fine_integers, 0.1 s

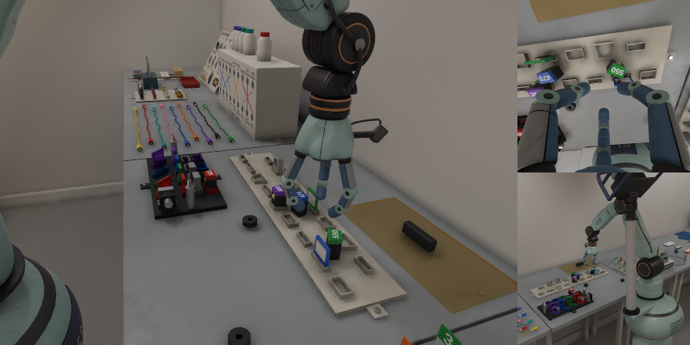R 458 29 104, 0 0 -100, -61 -79 0, 46, tips 0 -31 147, 27 16 146, -27 16 146. Base. Camera 185 -399 393, 32 84 -43, 94 -35 3
45821,2900,10363,-29713,10176,-12,4620,0,-3139,14684,2692,1564,14647,-2655,1556,14623,0,0,0

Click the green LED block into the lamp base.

46825,821,8763,-28009,14213,-13,4619,0,-3122,14680,2695,1583,14656,-2646,1535,14606,-3,0,0
